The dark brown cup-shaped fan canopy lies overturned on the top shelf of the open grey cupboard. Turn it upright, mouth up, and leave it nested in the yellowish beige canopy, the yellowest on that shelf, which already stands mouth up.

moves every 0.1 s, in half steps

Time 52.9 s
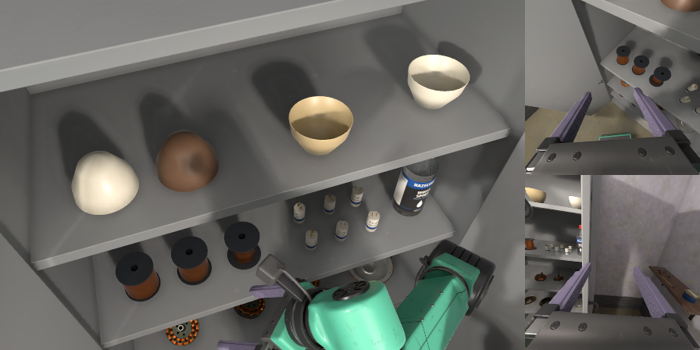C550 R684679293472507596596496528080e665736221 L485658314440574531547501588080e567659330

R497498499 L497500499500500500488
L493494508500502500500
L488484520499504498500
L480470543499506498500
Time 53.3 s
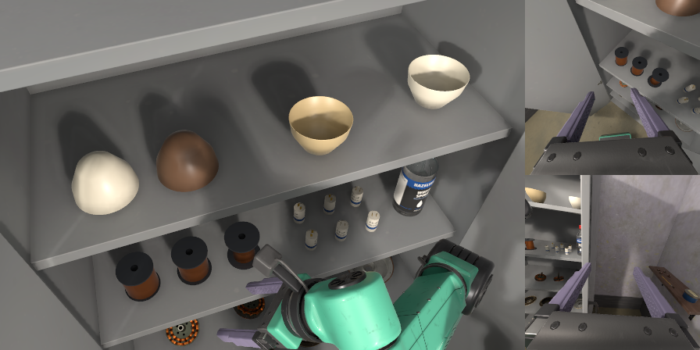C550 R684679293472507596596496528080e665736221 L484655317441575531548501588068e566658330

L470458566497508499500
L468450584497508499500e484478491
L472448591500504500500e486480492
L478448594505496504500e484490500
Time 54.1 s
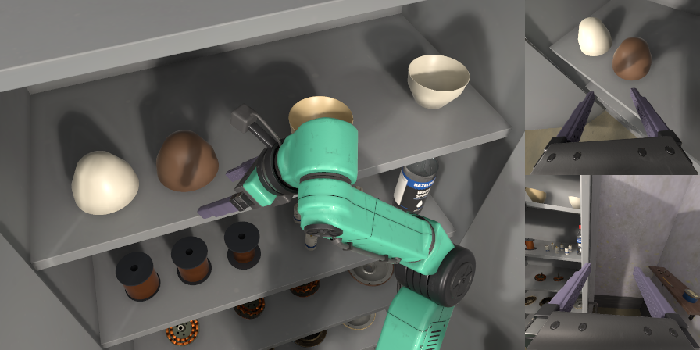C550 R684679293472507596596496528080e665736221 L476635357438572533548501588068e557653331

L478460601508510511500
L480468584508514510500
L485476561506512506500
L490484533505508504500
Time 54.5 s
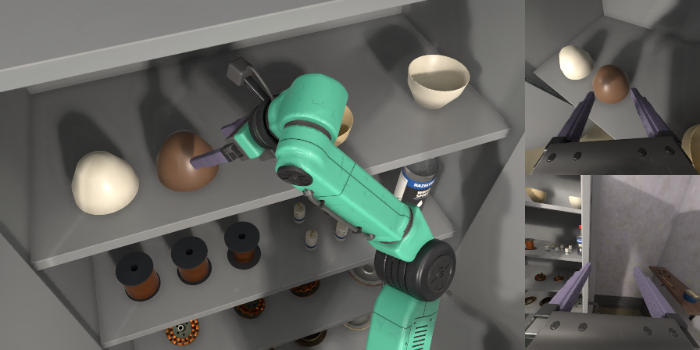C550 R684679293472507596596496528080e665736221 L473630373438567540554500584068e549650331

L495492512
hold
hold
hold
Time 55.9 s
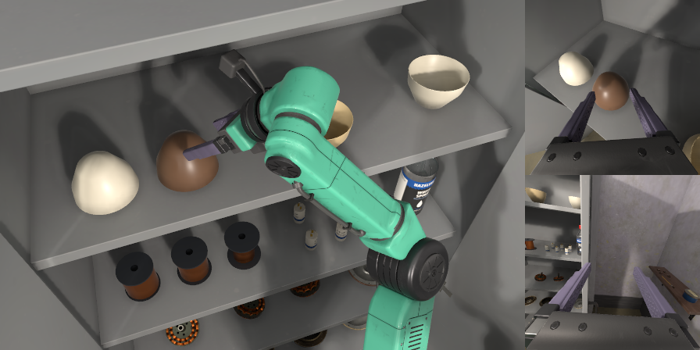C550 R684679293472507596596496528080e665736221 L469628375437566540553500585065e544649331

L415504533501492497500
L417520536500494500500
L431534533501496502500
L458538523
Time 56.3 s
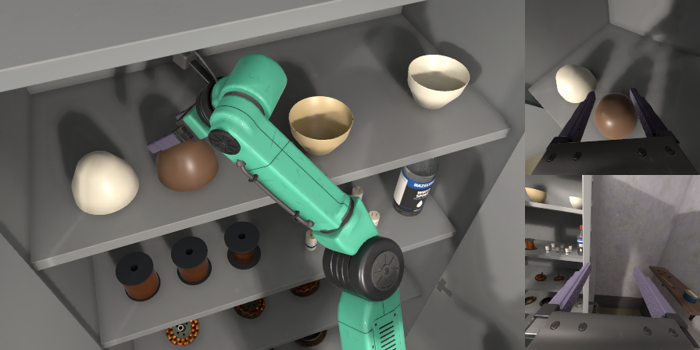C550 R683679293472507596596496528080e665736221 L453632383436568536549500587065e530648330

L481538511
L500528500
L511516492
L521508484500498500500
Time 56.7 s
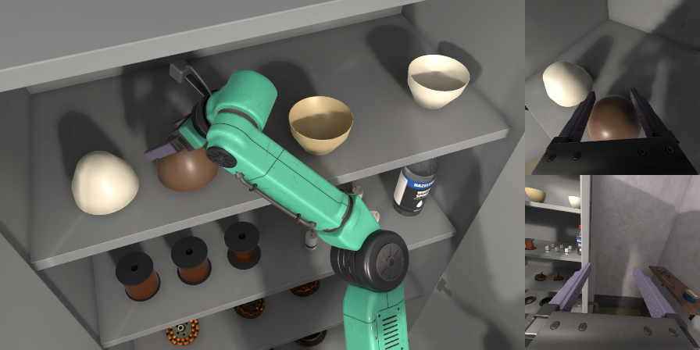C550 R684679293473507596596496528080e666736221 L451639384435567537549500587065e534652335

R497498495 L531504481499496498500
L541500480498492496500
L551500477498490496500
L556502476498490496500
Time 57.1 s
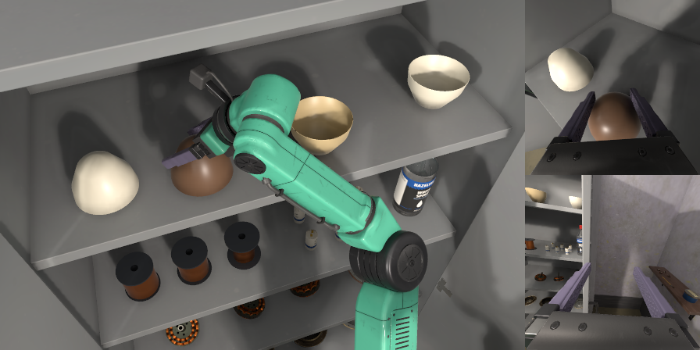C550 R684679293473507596596496528080e665736221 L460639380434568533545500589065e543654336

L556502476498490496500
L554500473498490496497
L554502473497490495500
L552502474497488495500
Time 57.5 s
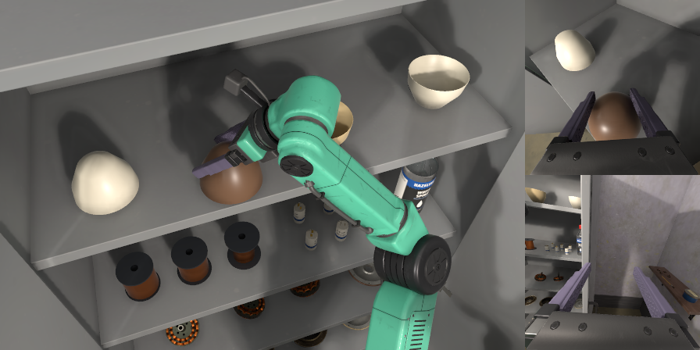C550 R684679293473507596596496528080e665736221 L472640375434569528539500592065e551657336

L551502477498488496500
L551502477498490496500
L548502479498492496500
L534500483500494496500
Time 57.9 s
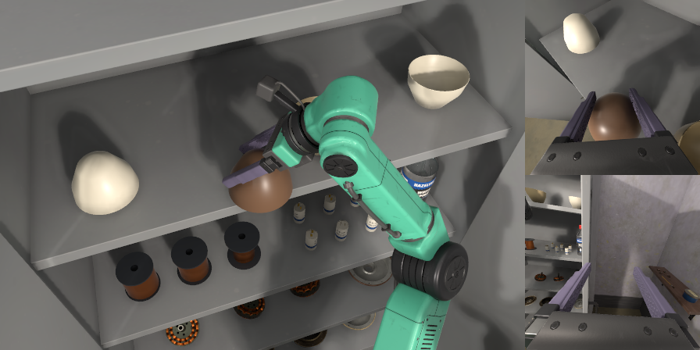C550 R684679293473507596596496528080e665736221 L484640370433571522532500595062e558659335

L521500488500494496500
L508500493499496498503
hold
hold
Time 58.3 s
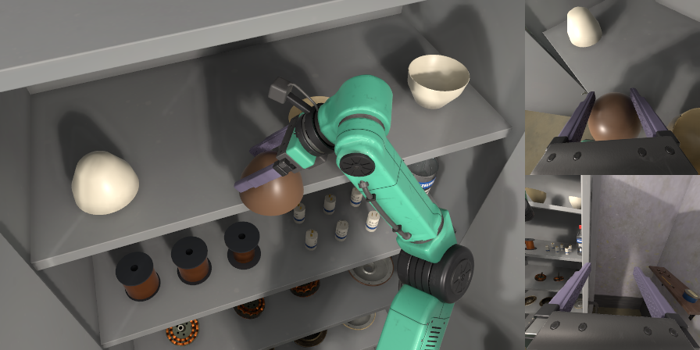C550 R684679293472507596596496528080e665736221 L487640369433572520529500596065e560660335

hold
L496500497
hold
hold
hold
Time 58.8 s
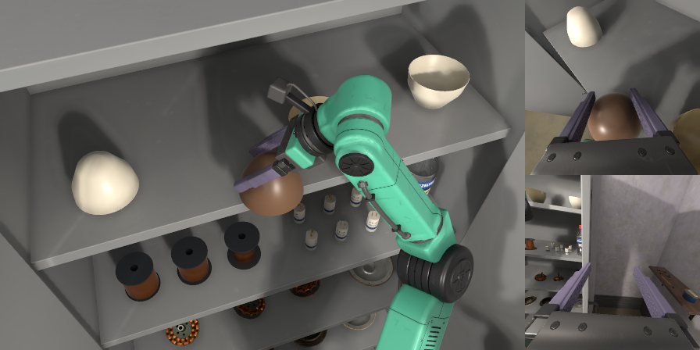C550 R684679293472507596596496528080e665736221 L487640369434572520529500596065e560659335

L497484499501500502515
L497466499501500506500
L502450492503498514500
L511442483504496520460
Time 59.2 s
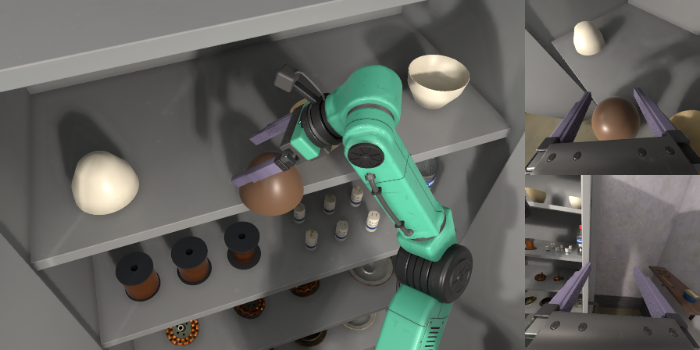C550 R684679293472507596596496528080e665736221 L487632368428567521528500596080e558657334

L532452467504496528460
L549470453504496532460
L566488441503494535500
L573502433501492536500e568594504
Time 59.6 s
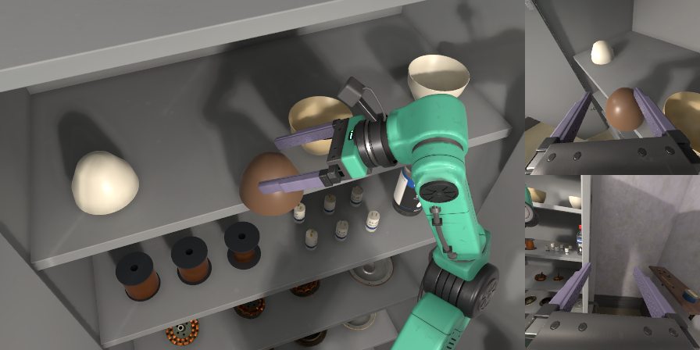C550 R684679293473507596596496528080e665736221 L499627358414547520525503597078e571665332

L563520436501490538500e545618516
L545538445501488543460e520642523
Re501502502 L522560461501486547480e503668514
L503578473500484550500e485686494
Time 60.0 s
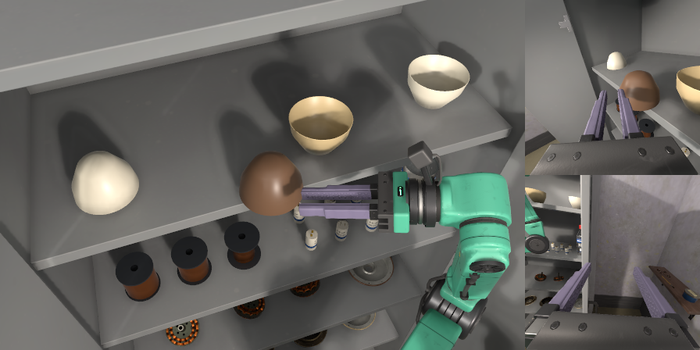C550 R684679293472507596596496528080e666736221 L508636348402515514516508598020e577695335

L493588479498482551500e460698469
L486588483498480551500e429690450
L480574493498482547500
L472554504497486540500
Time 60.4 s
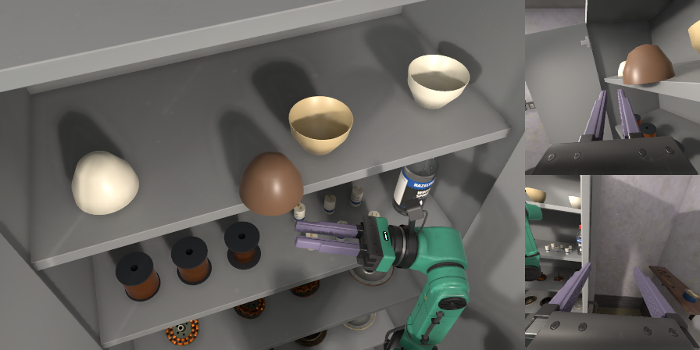C550 R684679293472507596596496528080e666736221 L506653346403478503500512599020e564734325

L464528517497490529500
L458510528498492522500
L465500528497494515500
L476498522498498508500
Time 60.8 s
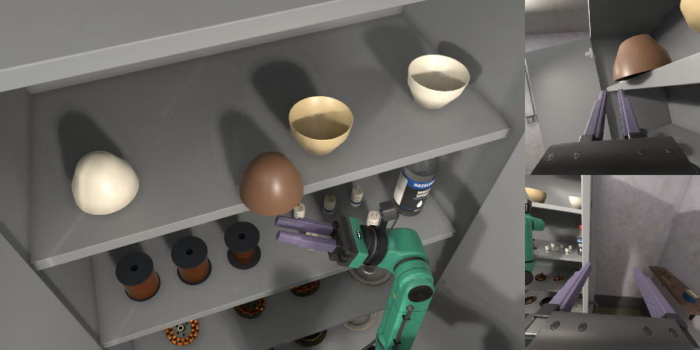C550 R684679293472507596596496528080e665736221 L499655351407463498492513599020e552744320

L487498509
L496498500500500500500
hold
hold
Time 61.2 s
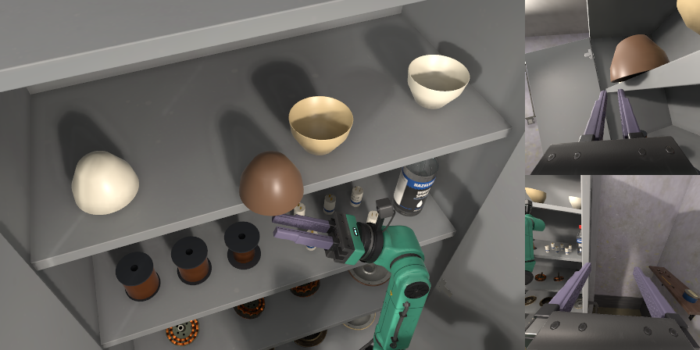C550 R684679293472507596596496528080e665736221 L498655352407462498492513599020e551744321

L493494499
L489488501
L485478501
L482472501
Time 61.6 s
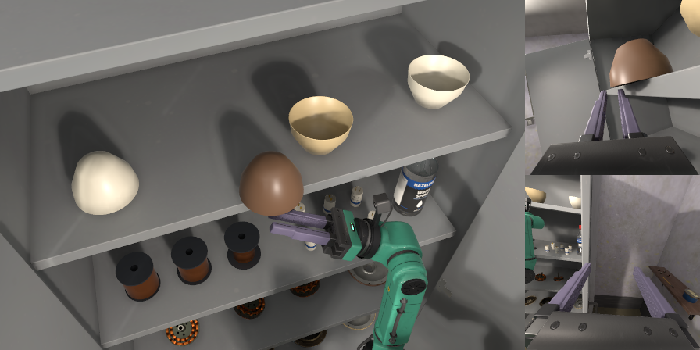C550 R684679293472507596596496528080e665736221 L497652353407462498492513599020e552742323

L484474500
L489482501
L493490499
hold
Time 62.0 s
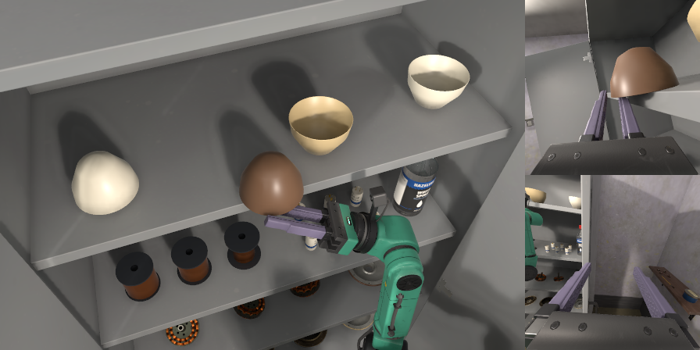C550 R684679293472507596596496528080e665736221 L495648353407462498492513599020e552739326

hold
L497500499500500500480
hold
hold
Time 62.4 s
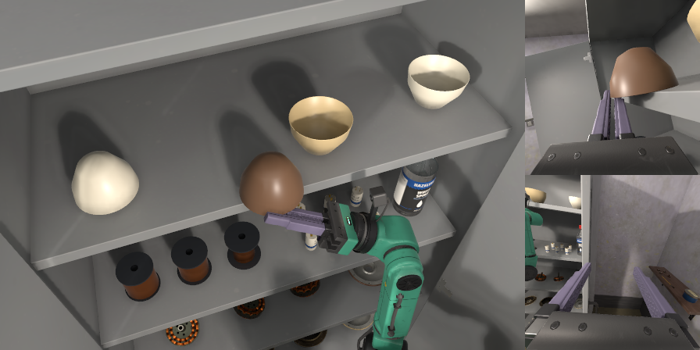C550 R684679293472507596596496528080e665736221 L495648353407462498492513599005e552739326

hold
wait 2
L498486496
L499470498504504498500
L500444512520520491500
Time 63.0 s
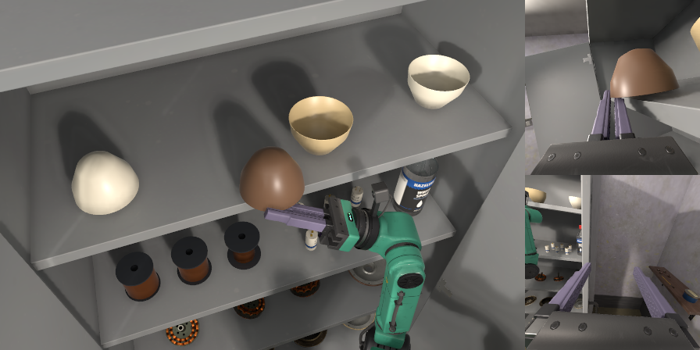C550 R684679293472507596596496528080e665736221 L495644354407464499495510599007e554737329

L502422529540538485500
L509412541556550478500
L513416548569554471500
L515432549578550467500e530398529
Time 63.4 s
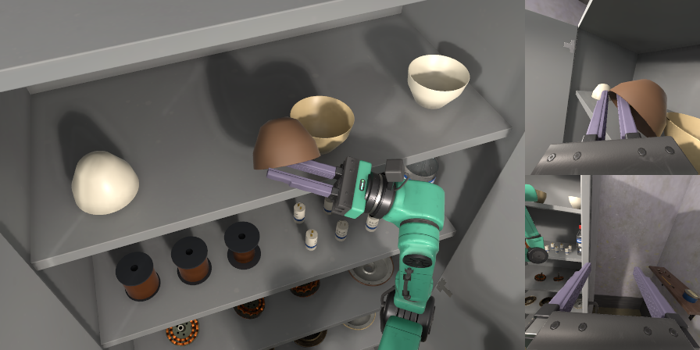C550 R684679293473507596596496528080e665736221 L497626363404478519526465590015e562715340

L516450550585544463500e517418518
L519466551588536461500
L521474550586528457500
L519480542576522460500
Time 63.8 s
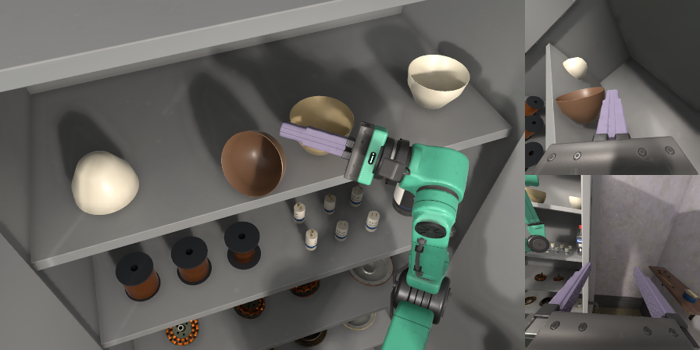C550 R684679293473507596596496528080e665736221 L502619373406491532524413543000e566699342

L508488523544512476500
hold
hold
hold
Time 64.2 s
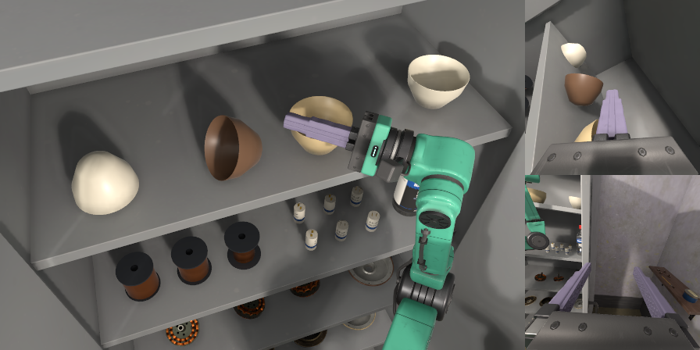C550 R684679293472507596596496528080e666736221 L503618375406493534519407532000e566695342

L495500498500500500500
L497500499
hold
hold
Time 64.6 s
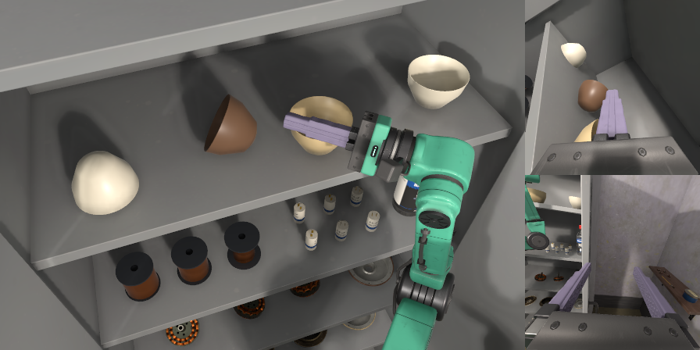C550 R684679293472507596596496528080e666736221 L503618375406493534519407532000e566696342

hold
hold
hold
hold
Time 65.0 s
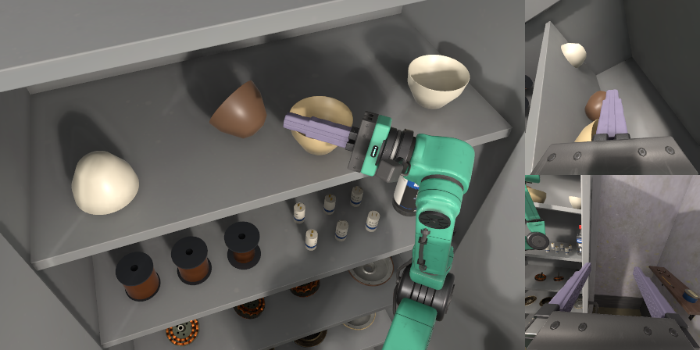C550 R684679293472507596596496528080e666736221 L503618375406493534519407532000e566696342

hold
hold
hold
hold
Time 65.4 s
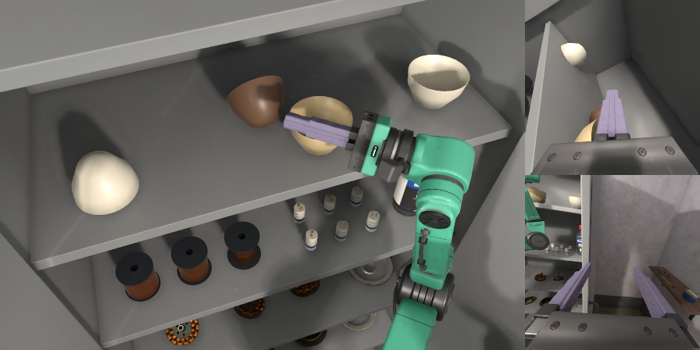C550 R684679293472507596596496528080e666736221 L503618375406493534519407532000e566696342

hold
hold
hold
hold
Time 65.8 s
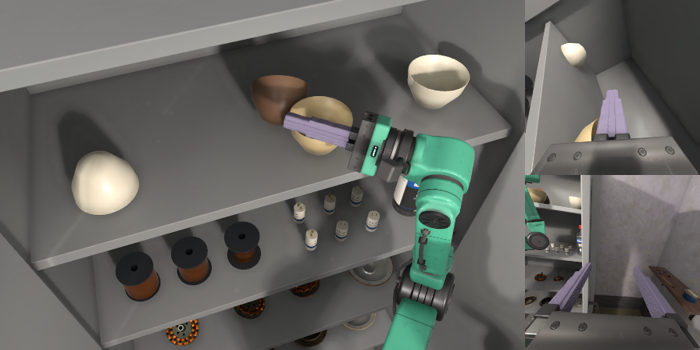C550 R684679293472507596596496528080e666736221 L503618375406493534519407532000e566696342

hold
hold
hold
L502500508490508499500
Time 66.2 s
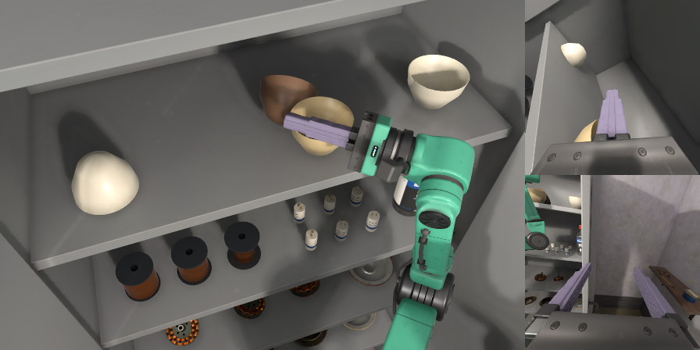C550 R684679293472507596596496528080e666736221 L503619376407493535519407532000e566696342

L508502519477516496500
L516506533461528496500
L522508545451538497500
L527508549444546501500
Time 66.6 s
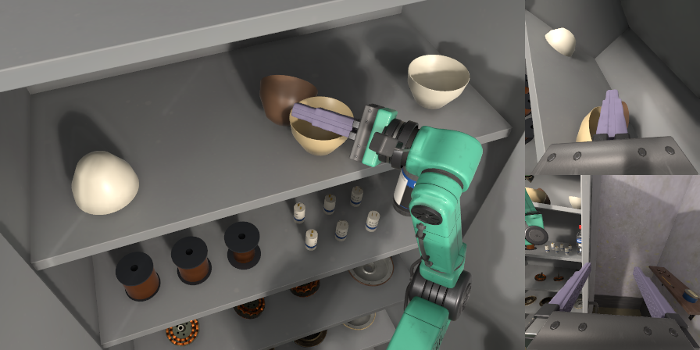C550 R684679293472507596596496528080e665736221 L508620384417509555527420554000e570688340

L530510550444550506500
L530510550444554510500
L530510550444556515500
L530508547446558518500
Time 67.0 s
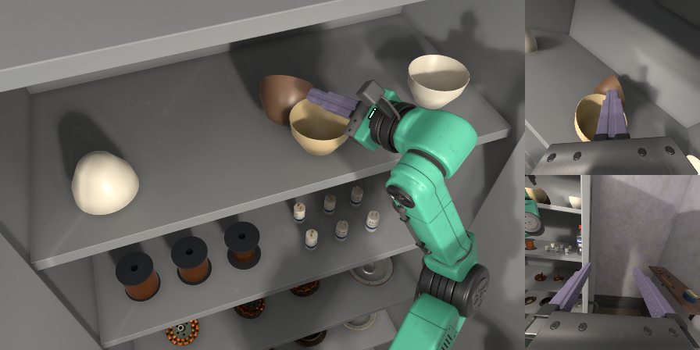C550 R684679293472507596596496528080e665736221 L515622395441530575557450565000e572676336

L530510547450560521500e472442495
L528514546453562523500e465450499
L523518547458560523500
L519524547462558523500
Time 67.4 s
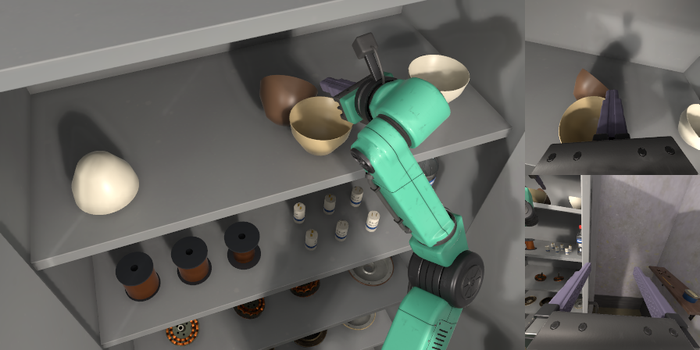C550 R684679293472507596596496528080e665736221 L521625405468549581587482545000e565664335

L516526546467556523500
L512524534477546520500
L506516524486532512500
L501508511494516506500
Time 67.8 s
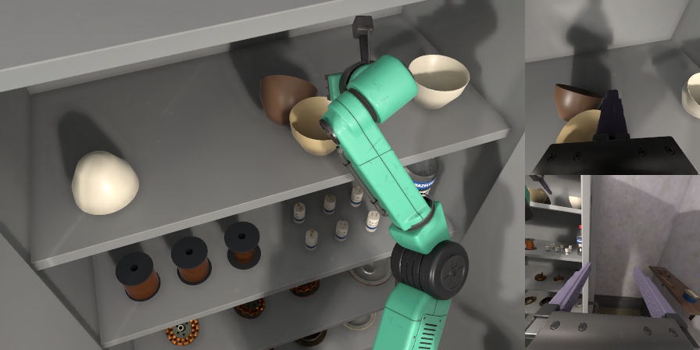C550 R684679293472507596596496528080e665736221 L524630412485559579598499519000e558659335

hold
hold
L499498498
L497500499
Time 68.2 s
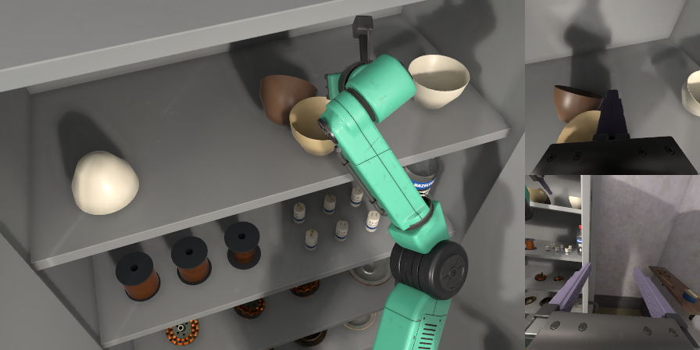C550 R684679293472507596596496528080e665736221 L524630412485559580598500518000e557659335

L494504501
L488506502500498500500
L481512503500496500500
L476516506503496501500
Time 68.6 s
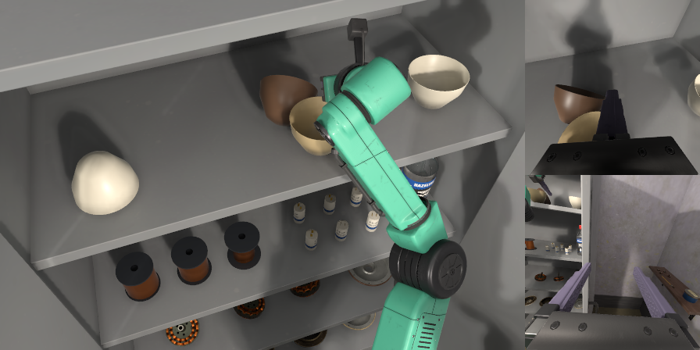C550 R684679293472507596596496528080e665736221 L522632413484558579598500520000e557660336

L474516510503494501500
L473512513503490501500
L469510515503488501500
L468508513505486502500
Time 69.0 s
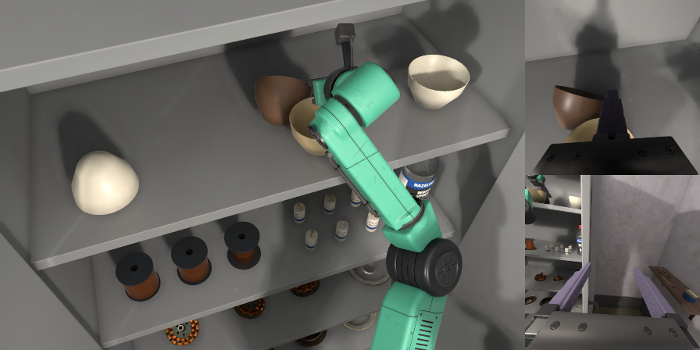C550 R684679293472507596596496528080e665736221 L516635416478557579596500527000e557663338

L467504511505486502500
L466500509504486503500
L465500508503486501500
L464500509503484501500
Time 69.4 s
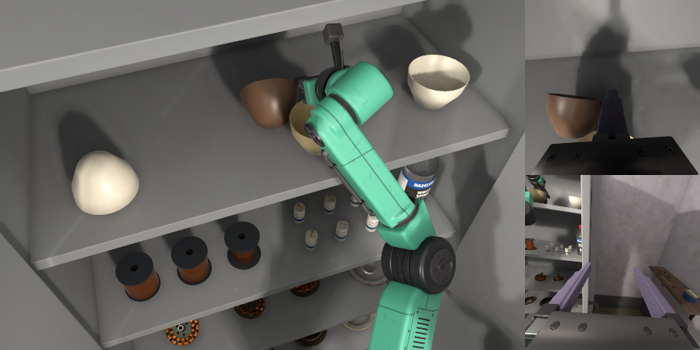C550 R684679293472507596596496528080e665736221 L510635419469554578593500537000e555664340

L463498507505484502500
L463496504505484502500
L463494500504484503500
L464494497504482503500
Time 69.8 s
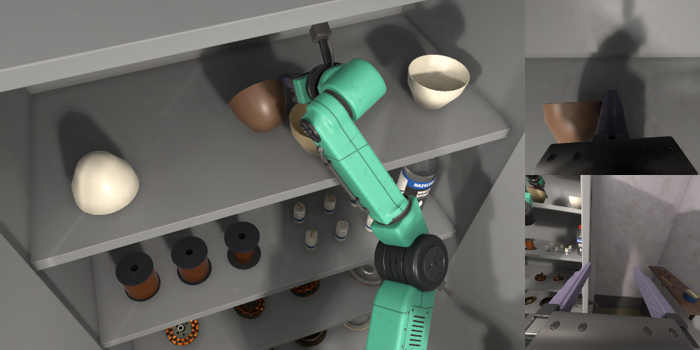C550 R684679293472507596596496528080e665736221 L502635420459552575588500548000e553665341

L463494495506482503500
L462494493506482503500
L463494491504480503500
L464494488504480503500
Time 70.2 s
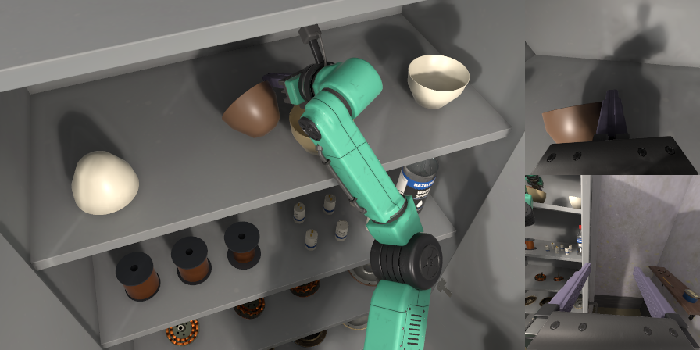C550 R684679293472507596596496528080e665736221 L495634419447548570580500560000e551665342

L465494485504480503500
L464496483504478503500
L464496481502478504500
L466496480501478502500
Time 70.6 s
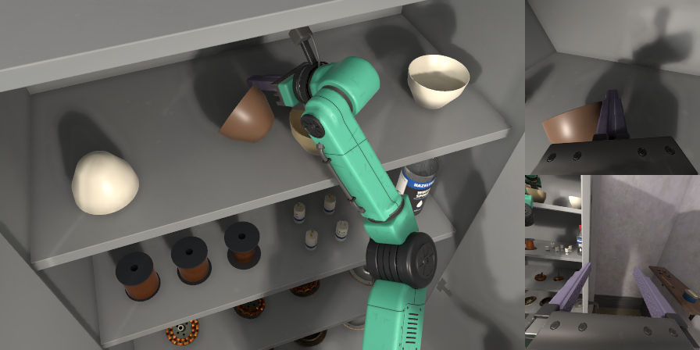C550 R684679293472507596596496528080e665736221 L488633416436546562570500572000e550666342

L468496479501478502500
L470496475503478501500
L477496478503482501500
L484498484501488502500
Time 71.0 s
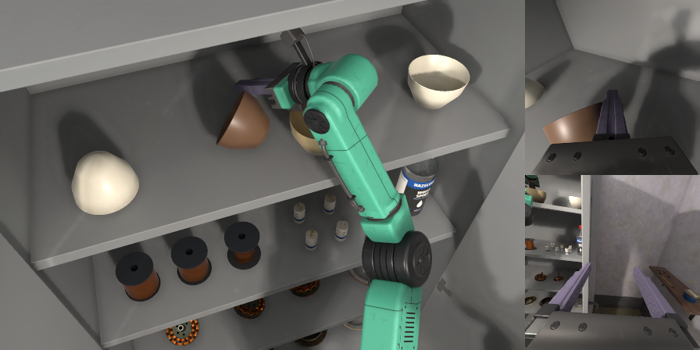C550 R684679293472507596596496528080e665736221 L482632412428544553559500581000e548666343

L490498490
L495500496500498500500
hold
hold
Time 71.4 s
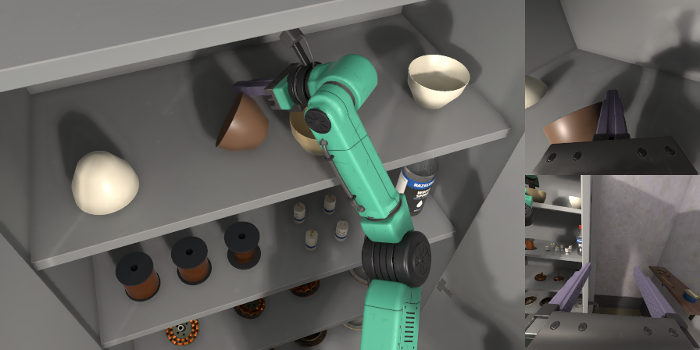C550 R684679293472507596596496528080e665736221 L482632411427544552557500582000e548666343

L498498492500496500500
L496498484501490502500
L495498475501484502500
L494496469501478502500e495508503
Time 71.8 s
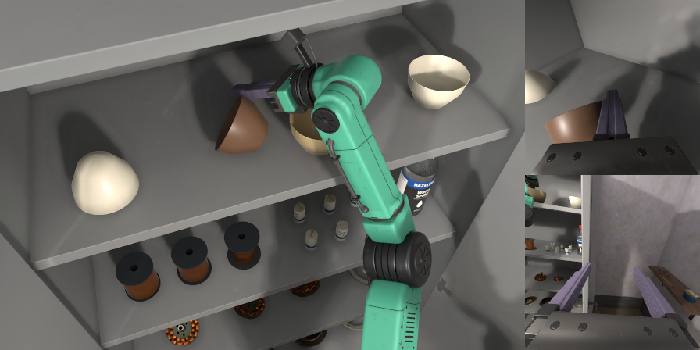C550 R684679293472507596596496528080e665736221 L481632408422543545550500587000e548667343

L490496465501474502500
L485498465501476502500
L485498465500478500500
L484500463500478500500
